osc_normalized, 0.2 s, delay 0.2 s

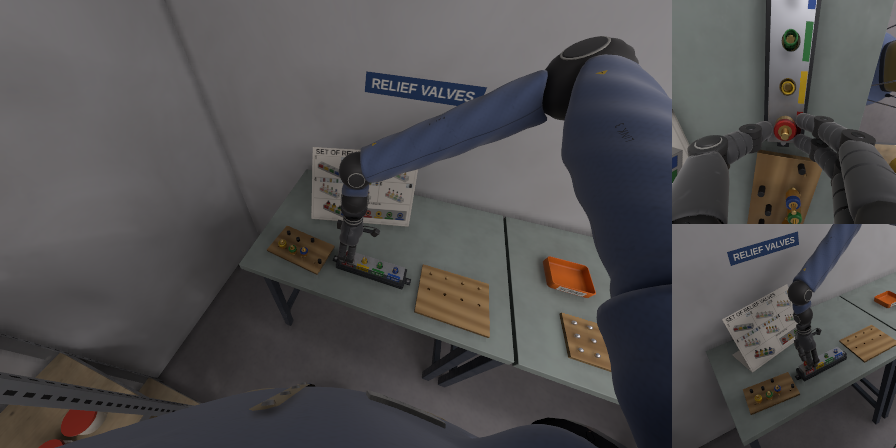R 628 14 78, 0 0 -100, -97 23 0, 29, tips 0 -27 176, 15 25 179, -15 25 178. Base. Camera 135 5 826, 63 8 -77, 12 -99 0

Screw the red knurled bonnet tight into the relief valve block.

[-0.001, 0.008, 0.003, 0.000, -0.001, 0.608, 0.62, 0.000, 0.000, 0.000, 0.000, 0.000, 0.000, 0.000, 0.000, 0.000, 0.000, 0.000, 0.000]
